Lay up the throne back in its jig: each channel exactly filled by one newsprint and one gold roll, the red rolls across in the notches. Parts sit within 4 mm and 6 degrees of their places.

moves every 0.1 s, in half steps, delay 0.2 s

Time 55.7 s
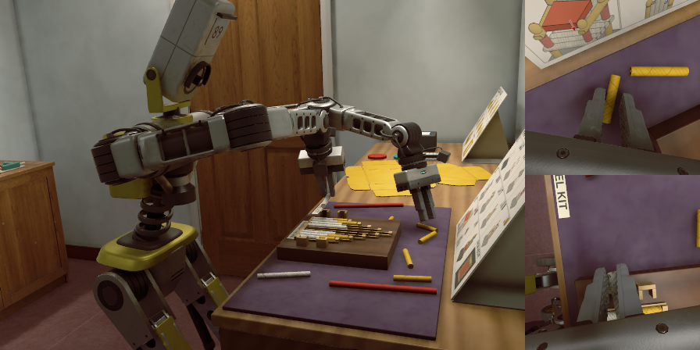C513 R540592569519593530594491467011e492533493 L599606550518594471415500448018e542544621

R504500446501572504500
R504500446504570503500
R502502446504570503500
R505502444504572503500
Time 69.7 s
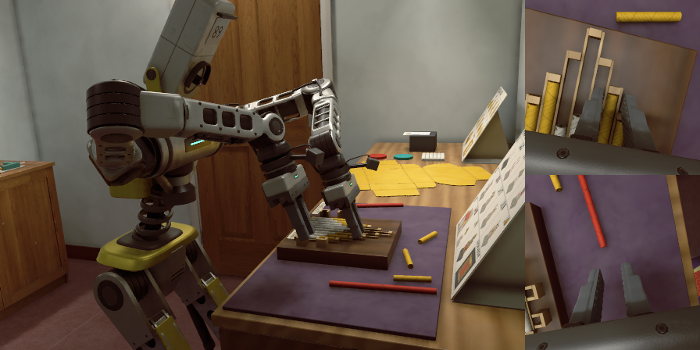C513 R518586481532594487462500407021e443518447 L550602522532594487463500407022e539529598

L535480512500490500500
L556486517500470500500
L570490521500450500500
L577496524500436500500
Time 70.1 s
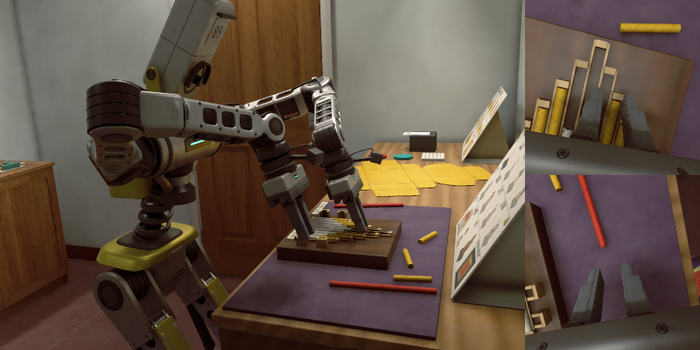C513 R518586481532594487462500407021e443518447 L554599523532594488466500406022e539528599

L583498527500428500500
L586502530500426500500
L584504530500428498500
L579508527500432498500
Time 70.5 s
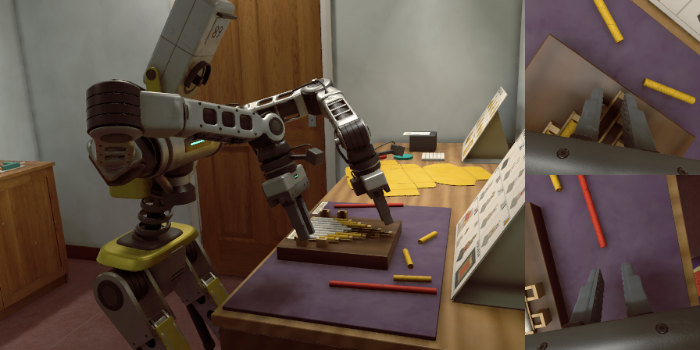C513 R518586481532594487462500407021e443518447 L570597529534594503509500400022e539530596

L574514522500436500500
L564524520500448500500
L550530516500464498500
L533530511500482498500
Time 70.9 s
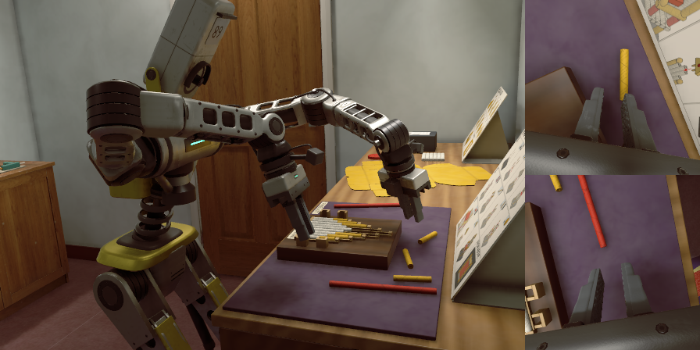C513 R518586481532594487462500407021e443518447 L587599534528594519556500417022e537536586

L515524504
L506512501
hold
L500500500
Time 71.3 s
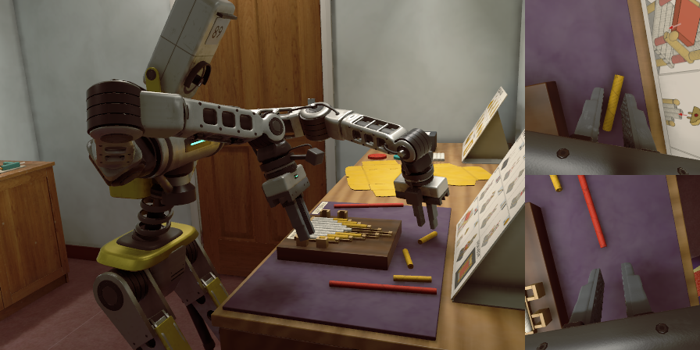C513 R518586481532594487462500407021e443518447 L594605537524594524570500428022e535544579

hold
hold
L508504503
L515510506500502500500
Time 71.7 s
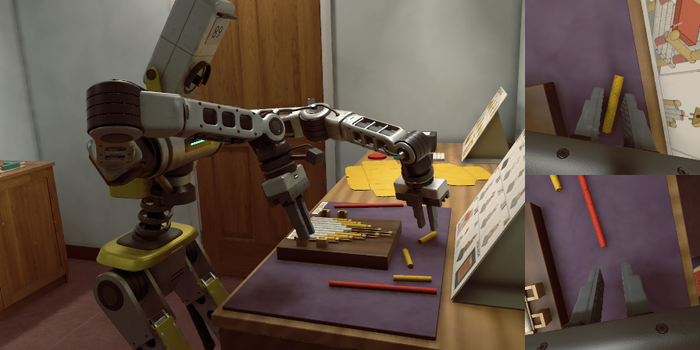C513 R518586481532594487462500407021e443518447 L594606537524594524569500428022e535544579

L519518509
L519520511
L515520510
L509516507
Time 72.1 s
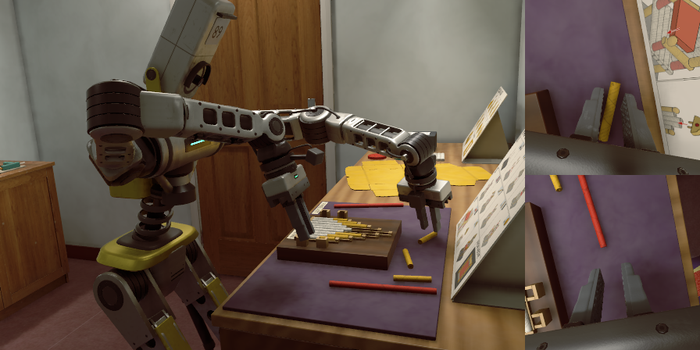C513 R518586481532594487462500407021e443518447 L597607538524594523569500427022e535546578

L504510503
L500504500500502500488
hold
hold
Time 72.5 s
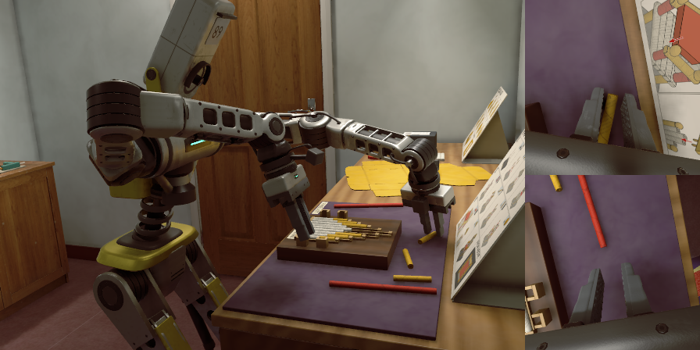C513 R518586481532594487462500407021e443518447 L599611540525594523569500427022e534549577

hold
R502498500 L502498500
R508494499 L502492500
R520490499 L498484500
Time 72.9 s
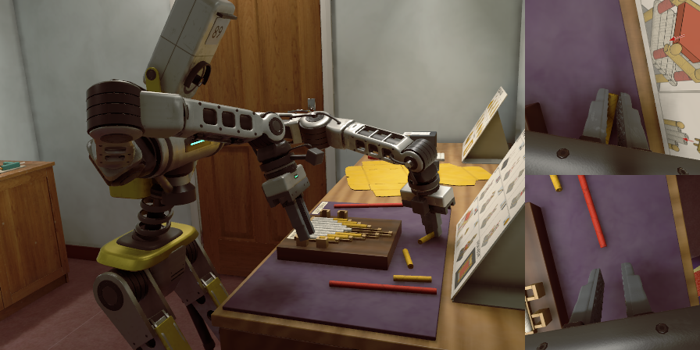C513 R518586481532594487462500407021e443518447 L599611540525594523568500427012e534549577

R543488499500498500500 L494466499500504500500
R567488500500496500500 L490454498500512500500
R591492500500494500500 L479452495500528500500
R609496499500492500500 L463456492500546500500
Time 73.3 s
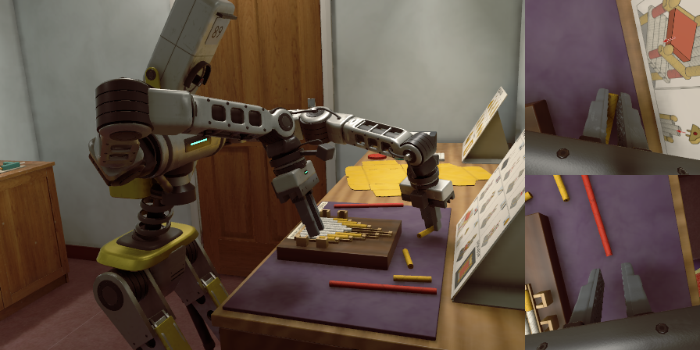C513 R524584480532594487463500407021e447517448 L598606540525594523566500425012e535546579

R618500496500490500500 L443464487500560500500
R618508496500488500500 L430476485500568500500e511448573
R612524497500488498500 L422488482500572500500
R604540498500490498500 L420496481500572502500
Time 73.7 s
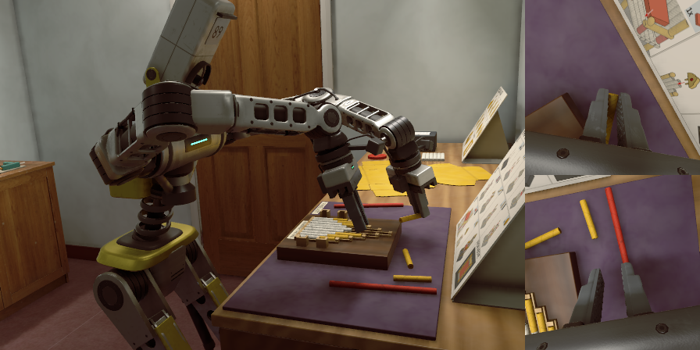C513 R547583480532594489469500405021e463520456 L589597537532594512536500407012e539535592

R582558497500492498500 L422502482500570502500
R559570497498492498500 L426504482502566502500
R535570497498494498500 L434506483502552500500
R518562499 L444508485500536500500
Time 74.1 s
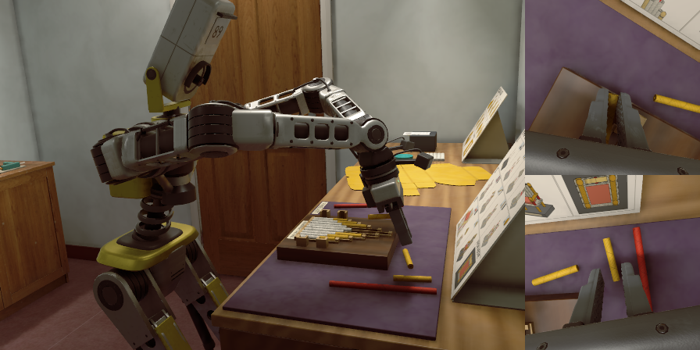C513 R567593480532594492476500403021e478530466 L573596534534594495485500401012e540529605

R508546499 L459512490500520502500
R504528501 L477514494
R500512500 L490510498
hold
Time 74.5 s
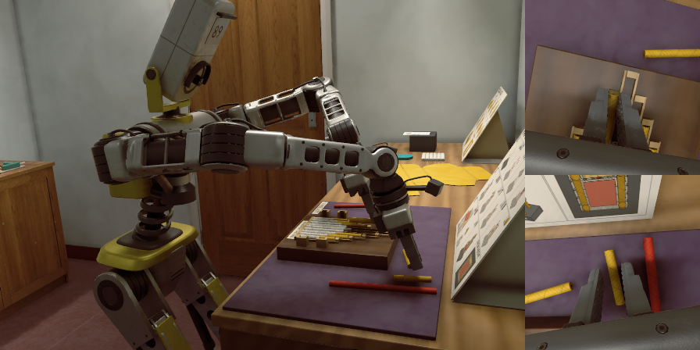C513 R571605480533594492478500403021e483538470 L562598531532594487462500407012e540529608

hold
hold
L500506500497500493500
R502502498 L500508500494500487500
R508506499 L498506502496500489500
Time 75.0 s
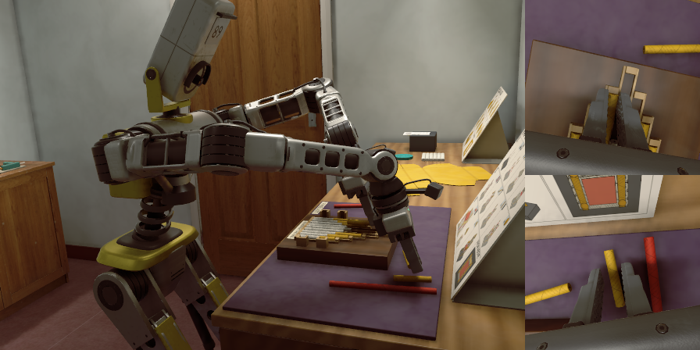C513 R571605480533594492478500403021e483539470 L562599531532594487462500407012e540529608

R514510498 L496502501
R521516497 L496504501501500504500
R521520497 L498508502503500509500
R516520499 L500510500505500509500
